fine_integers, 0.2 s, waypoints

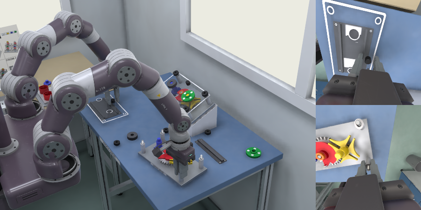R 447 -279 55, 1 0 -100, 17 -99 0, 16. L 471 337 29, 1 0 -100, 100 -1 1, 34. Base. Camera -114 -1152 998, 41 74 -54, 86 -51 -4
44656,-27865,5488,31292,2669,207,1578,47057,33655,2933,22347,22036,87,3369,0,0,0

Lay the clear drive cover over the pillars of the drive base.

44596,-27881,5490,31292,2671,182,0,47058,33629,2938,22348,22037,84,0,-20,-1,-1
